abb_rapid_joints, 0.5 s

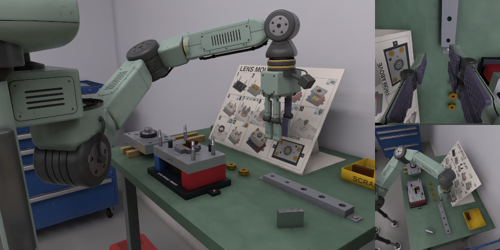R joints -39 116 76 97 63 98 29, 684 -131 979, 1 0 -100, -100 5 -1, 32. Torso joints 568. Base. Camera 76 -605 1188, 56 79 -24, 81 -58 -4
MoveAbsJ [-38.7,116.2,76.4,97.1,62.6,98.5,29.3], vmax, fine, tool0;
g_MoveTo 32.0;
Set_torso [568.0];
Set_base [0.0,0.0,0.0];

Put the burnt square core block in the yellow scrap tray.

MoveAbsJ [-61.9,114.6,61.0,114.2,54.6,103.6,29.9], vmax, fine, tool0;
Set_base [0.0,0.2,0.0];
